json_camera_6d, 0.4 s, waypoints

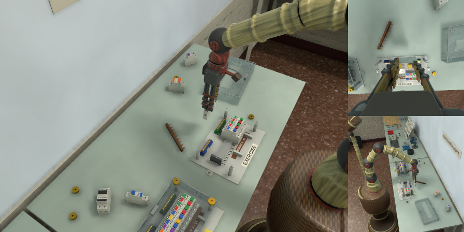R 147 -58 1120, -2 66 75, 53 -63 57, 43. Base. Camera 975, 0 -67 -74
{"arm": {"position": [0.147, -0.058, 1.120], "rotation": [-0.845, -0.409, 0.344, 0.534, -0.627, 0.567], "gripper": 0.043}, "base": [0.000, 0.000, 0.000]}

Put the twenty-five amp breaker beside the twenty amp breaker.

{"arm": {"position": [0.175, -0.033, 1.097], "rotation": [-0.380, -0.692, 0.614, 0.925, -0.276, 0.261], "gripper": 0.032}, "base": [0.000, 0.000, 0.000]}
